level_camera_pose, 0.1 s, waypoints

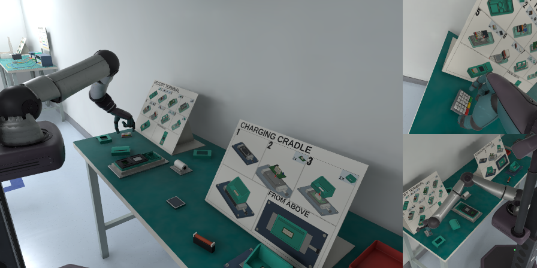R -395 550 1428, 1 100 0, 96 -1 30, 41, tips 15 9 124, 15 85 125, 6 44 74, -10 40 66, -21 39 60. Base. Camera 583, 0 37 93, 100 0 0
R401637607501600500596499530041t500500500i500500500m500500500r500500500l500500500 B500500500

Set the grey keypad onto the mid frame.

R401641607501600500596499529039t500502500i500498500r500500499 B501500500
